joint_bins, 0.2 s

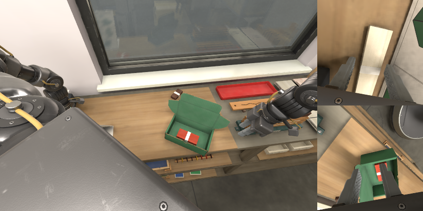R joints 97 11 -114 85 -54 15 -115, 551 -41 214, -5 25 -97, -98 -20 0, 34. L joints 73 92 -130 84 -39 8 39, 166 694 40, -11 -6 -99, -70 -70 12, 53. Torso joints 853. Base. Head 38 52. Camera 110 47 743, 49 38 -78, 61 -79 0

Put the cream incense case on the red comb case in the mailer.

128 128 128 128 128 128 128 79 124 124 124 126 136 129 132 122 128 128 128 128 128 128
